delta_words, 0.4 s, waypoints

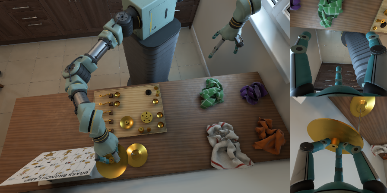R -145 657 -7, 18 85 -49, 94 1 35, 13, tips 0 -31 146, 5 3 146, -6 4 146. L 401 614 552, 0 100 0, -75 0 -66, 142, tips 0 82 147, 71 -41 147, -71 -41 147. Base. Camera 1010, -2 92 39, 100 2 0

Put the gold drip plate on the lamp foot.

R right 4 down 2 near 32 tipnear 2 cw 5 tipright 1 open 3t500518493i480488485m520487484 L right 0 tipaway 0
